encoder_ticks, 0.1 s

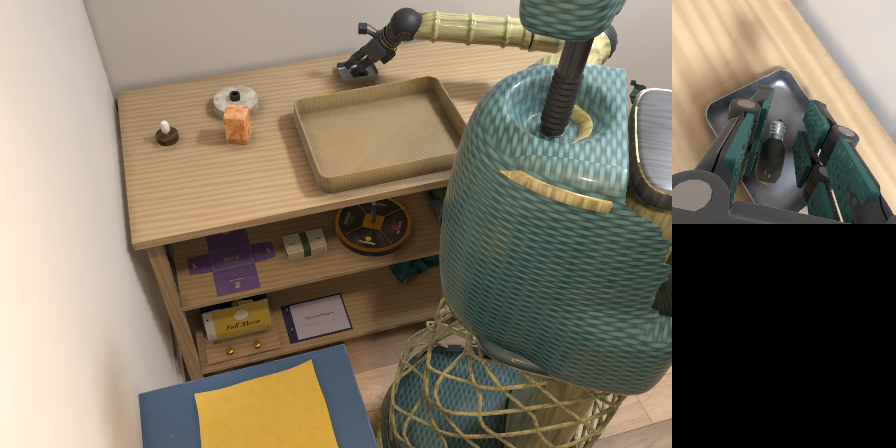R joints 126 115 49 118 55 54 -151, 547 -710 36, 62 -17 -77, -27 -96 0, 30. Torso joints 611. Base. Camera 168 898 1201, 18 -64 -75, -97 -26 0
3485,3362,2604,3392,2676,2666,335,30,611,0,0,2048

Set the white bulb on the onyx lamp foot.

3482,3363,2618,3398,2684,2676,331,30,611,0,0,2048
